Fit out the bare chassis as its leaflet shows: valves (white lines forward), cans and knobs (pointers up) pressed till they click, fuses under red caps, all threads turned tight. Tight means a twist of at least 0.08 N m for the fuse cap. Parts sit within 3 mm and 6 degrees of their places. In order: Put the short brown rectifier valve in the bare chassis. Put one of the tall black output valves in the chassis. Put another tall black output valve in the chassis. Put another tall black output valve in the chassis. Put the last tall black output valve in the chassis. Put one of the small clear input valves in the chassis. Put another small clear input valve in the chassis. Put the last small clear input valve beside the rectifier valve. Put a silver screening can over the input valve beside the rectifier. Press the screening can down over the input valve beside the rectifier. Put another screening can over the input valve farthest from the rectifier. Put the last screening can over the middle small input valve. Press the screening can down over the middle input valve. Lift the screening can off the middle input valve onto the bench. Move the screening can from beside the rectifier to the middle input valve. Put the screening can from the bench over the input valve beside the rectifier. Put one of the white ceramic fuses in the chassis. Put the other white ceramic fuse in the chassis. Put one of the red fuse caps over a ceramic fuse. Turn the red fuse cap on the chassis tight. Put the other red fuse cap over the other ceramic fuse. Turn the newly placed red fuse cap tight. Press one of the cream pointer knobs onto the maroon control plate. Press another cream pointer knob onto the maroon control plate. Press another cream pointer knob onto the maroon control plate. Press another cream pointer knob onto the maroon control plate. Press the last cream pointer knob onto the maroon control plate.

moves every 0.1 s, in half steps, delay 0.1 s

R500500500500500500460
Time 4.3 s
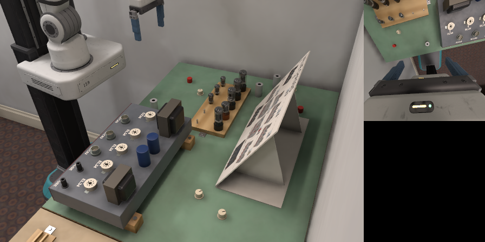C539 R466619518500600500444500417110e390522552

R503492500500500500460
R506480498500498500460
R523470490500494500460
R547470481500486500460
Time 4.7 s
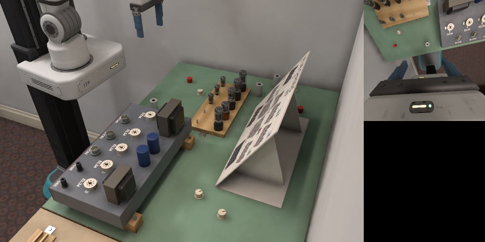C539 R468616518500600500446500416082e390522551

R572486473500478500462
R589510469500472500500
R595532466500468500500
R592546466500464500500
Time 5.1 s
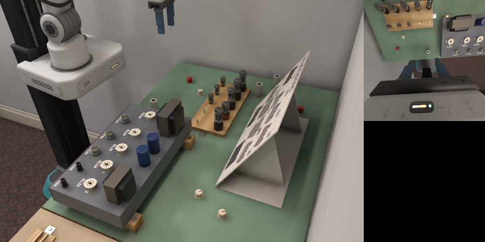C539 R485616512499600500463500407046e406525545

R588556467499462498500
R583562468499462498500
R580568471499462498500
R577572471502462499500
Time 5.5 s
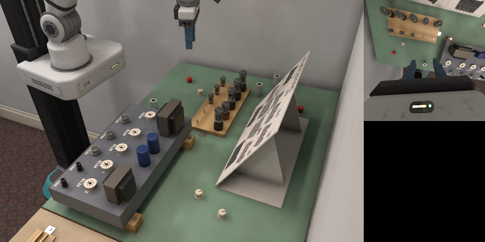C539 R503629505499600500490500401044e426533537

R573576472502462499500
R570580474499464498500
R567582477499468498500
R561586479499470498500
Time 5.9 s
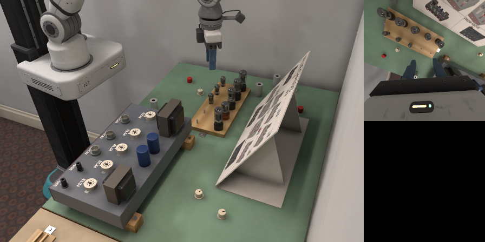C539 R519645500499600500516500401044e442545530

R550582481499478498500
R534574487499488498500
R518554493
R506534498
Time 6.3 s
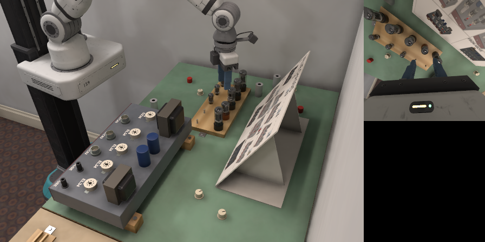C539 R526661497499600500526500404044e452556526

R502514499
R498506501
hold
hold
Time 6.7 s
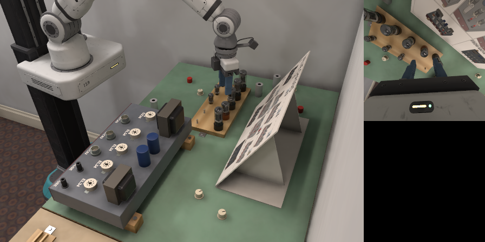C539 R527663497500600500526500404044e453557526

hold
R500510500
R500524500
R501546502
R504562502
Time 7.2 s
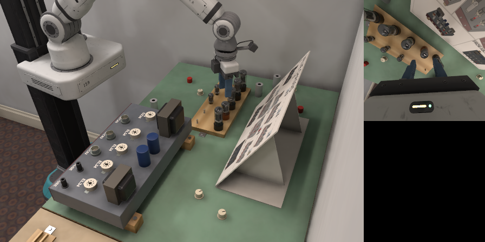C539 R527668497500600500526500403044e455559525

R503568503
R501566502502502499500
R498558501
R499552498500500500500
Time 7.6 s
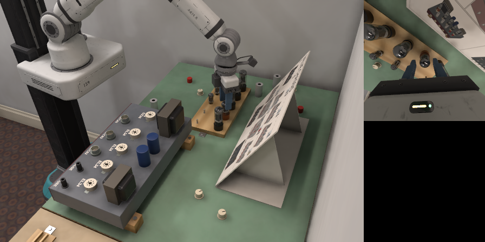C539 R527682497500600501525500403044e460566523

R500536500
R500522500
R500508500
hold
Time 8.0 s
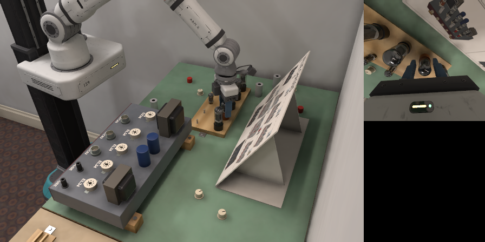C539 R527687497500600500526500403044e462569522

hold
R498500501500500500460
R498500501500500500460
R500500500500500500460
R500498500500500500460
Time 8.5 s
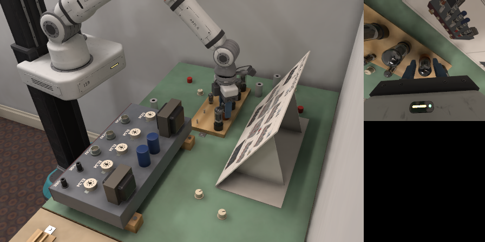C539 R527688497500600500526500403037e462569522

R500498500500500500467
hold
hold
hold
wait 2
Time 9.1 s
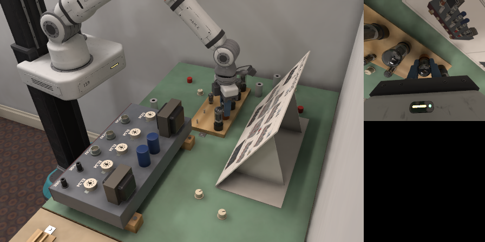C539 R527687497500600500526500403027e462569522

R498484501
R494470502500498500500
R478458511498486504500
R459456522496474511500
R434450530495466515500
